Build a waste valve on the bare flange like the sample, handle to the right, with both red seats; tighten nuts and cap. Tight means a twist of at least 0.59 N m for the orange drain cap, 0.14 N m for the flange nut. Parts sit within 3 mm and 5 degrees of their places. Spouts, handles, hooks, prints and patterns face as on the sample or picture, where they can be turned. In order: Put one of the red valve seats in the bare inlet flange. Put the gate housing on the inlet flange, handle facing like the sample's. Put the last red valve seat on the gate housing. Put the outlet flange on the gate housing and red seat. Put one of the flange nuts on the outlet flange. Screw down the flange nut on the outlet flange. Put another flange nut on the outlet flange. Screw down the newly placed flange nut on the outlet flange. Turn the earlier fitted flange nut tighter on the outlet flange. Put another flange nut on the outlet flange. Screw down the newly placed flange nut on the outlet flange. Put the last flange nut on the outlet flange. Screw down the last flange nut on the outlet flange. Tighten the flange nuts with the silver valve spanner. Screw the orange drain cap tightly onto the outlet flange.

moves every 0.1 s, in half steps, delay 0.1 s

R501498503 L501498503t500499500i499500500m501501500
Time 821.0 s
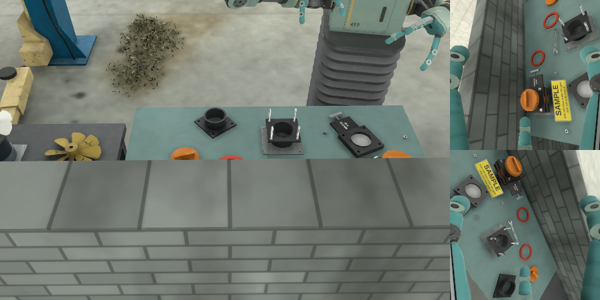C547 R583664557524559423420466450142t500418647i571541647m429541647e510666595 L640675520424549456468531590142t500582647i571459647m429459647e740688540

R496510499504504500500 L504506501507496498500t500495500i495503500m504503500
R489528494514510497500 L507522498517488494500m504502500
R478556483525518495500 L510542495534476489500t500496500i496502500m504502500
R467582475535528492500 L514564490547464483500t500496501i495503502m506503502
R457602467542536490500 L517580489556452480500t500486503i482510504m518511504
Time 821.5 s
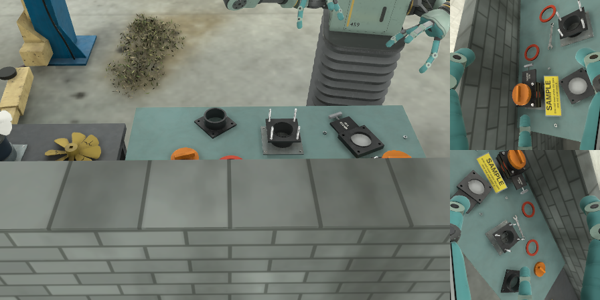C547 R580670555520566427417472452142t500418647i571541647m429541647e510668595 L641680519430557457462521590136t500576647i565462647m434462647e739687540

R451616465546544491500 L519590488558444477500t500498501i495503501m505503501
R450622462547548494500 L521594489556438476500t500491501i487508501m513507501
R452624463546550498500e500548483 L524594488552432475500t500507498i510495497m490494497
R453622461545550500500 L524594488546428472500t500506498i510494497m490494497
R451622458542552503500 L522594487541426470500
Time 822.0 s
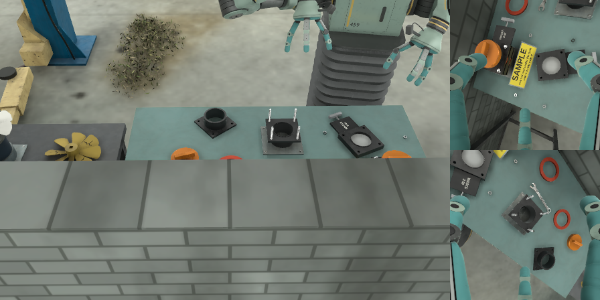C547 R570696547504586449404489476142t500418647i571541647m429541647e508677595 L646700516459583462428496569120t500571648i558467649m442467649e734683537

R451616460533552502500e502534488 L522594487534424478500e452512480
R450610462520550499500e496542500 L524592488527422491500
R458594474508542495500 L523582489519432501500
R471576485500530494500 L520570492511448506500
R487548495497518497500 L514548497504468506500e506530502
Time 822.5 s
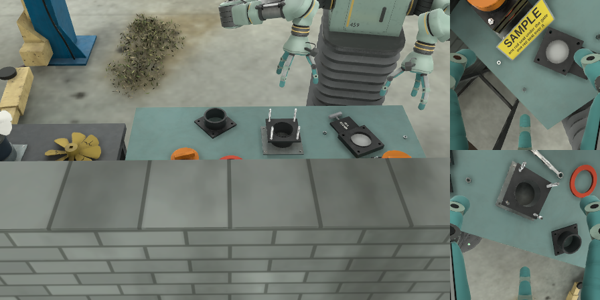C547 R559720539491594468401493509142t500418647i571541647m429541647e509686593 L651720513487594469402493521133t500575647i564463646m435463646e726686534

R496524500
hold
R501500503500500500500
hold
hold
hold
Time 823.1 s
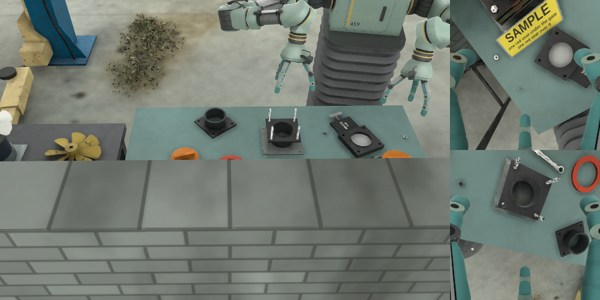C547 R558725539490594467401494514142t500418647i571541647m429541647e508690594 L653725513488594468401491511133t500575647i564463646m435463646e727690534

L501498503
R503494503 L503496503
R505492504 L502494505
hold
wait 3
B501496498
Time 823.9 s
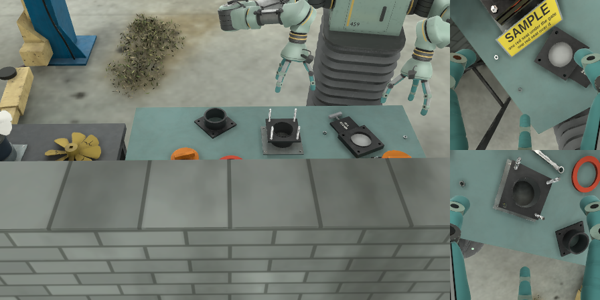C547 R558724539490594467401494514142t500418647i571541647m429541647e508690594 L653724513488594468401491511133t500575647i564463646m435463646e727689534

B504488495
B507479492
B509470489
B511461485
B514453482
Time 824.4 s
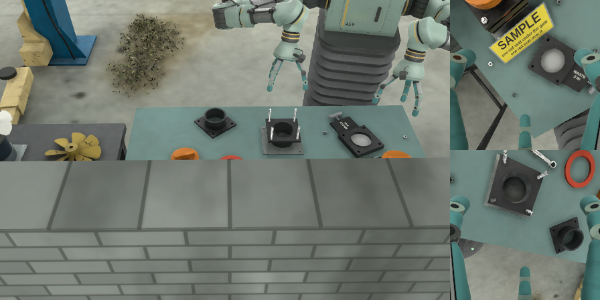C547 R549724540489594468402494516142t500418647i571541647m429541647e498690596 L643725511487594468401490513133t500575647i564463646m435463646e716689531

L497496503500500500500 B516447480
B517443478
L501498503 B517439477
B518437476
B518435475
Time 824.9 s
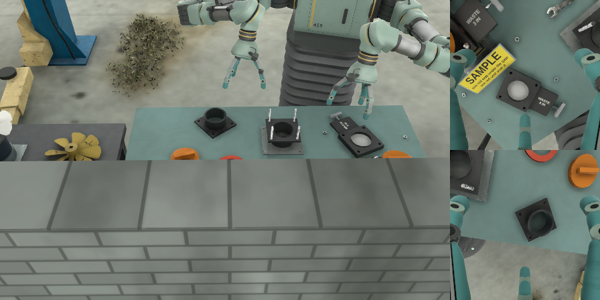C547 R511724544487594469403494524142t500418647i571541647m429541647e466690604 L602725509484594470403490521133t500575647i564463646m435463646e678689523

B518436475
B518438476
B517441477
B516445479
B514451481
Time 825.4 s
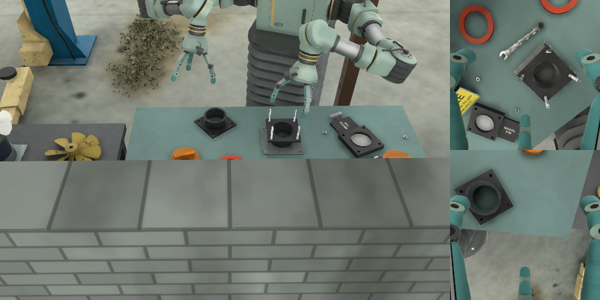C547 R467725554484594470406495532142t500418647i571541647m429541647e428690617 L555724510482594471405491530133t500575647i564463646m435463646e633689517

B512459484
B510467487
B508475490
B505483493
hold
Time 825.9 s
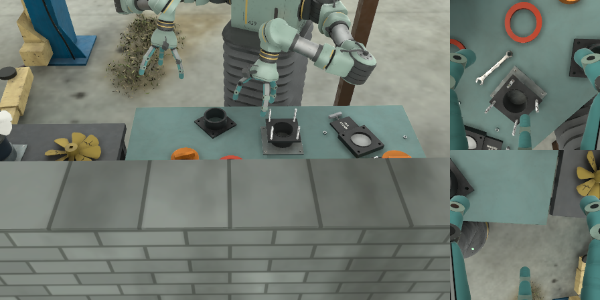C547 R441725561483594471407495538142t500418647i571541647m429541647e406689627 L526724513480594472407491535133t500575647i564463646m435463646e605689516

hold
hold
hold
hold
hold
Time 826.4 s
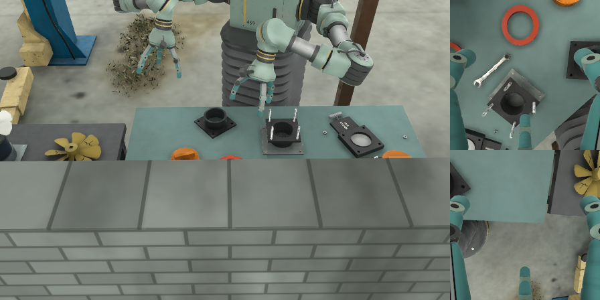C547 R440724562482594471408494538142t500418647i571541647m429541647e404690628 L525724513480594472407490535133t500575647i564463646m435463646e602689516

hold
hold
hold
hold
L498494493503498499500
